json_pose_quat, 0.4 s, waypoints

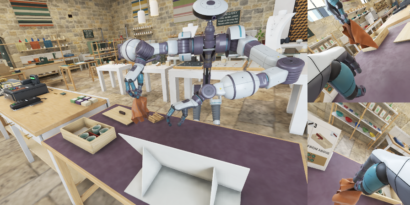R 711 -417 1135, 1 0 -100, 86 -52 1, 0, tips 19 46 154, 31 61 154, 5 60 154. L 679 -223 947, 17 -34 -93, -42 83 -38, 40, tips 21 -28 153, 30 -88 155, 6 -89 154. Base. Camera 1463 -106 1421, -88 -26 -39, -24 97 -11
{"right": {"position": [0.711, -0.417, 1.135], "rotation": [0.002, 0.871, 0.492, 0.002], "gripper": 0.000, "thumb": [0.019, 0.046, 0.154], "index": [0.031, 0.061, 0.154], "middle": [0.005, 0.060, 0.154]}, "left": {"position": [0.679, -0.223, 0.947], "rotation": [0.044, -0.229, 0.954, -0.187], "gripper": 0.040, "thumb": [0.021, -0.028, 0.153], "index": [0.030, -0.088, 0.155], "middle": [0.006, -0.089, 0.154]}, "base": [0.000, 0.000, 0.000]}

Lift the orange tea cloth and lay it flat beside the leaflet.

{"right": {"rotation": [0.001, 0.871, 0.492, 0.002], "thumb": [0.025, 0.076, 0.142], "index": [0.028, 0.042, 0.146], "middle": [0.007, 0.051, 0.149]}, "left": {"position": [0.678, -0.223, 0.948], "rotation": [0.045, -0.229, 0.954, -0.186], "middle": [0.006, -0.088, 0.155]}}
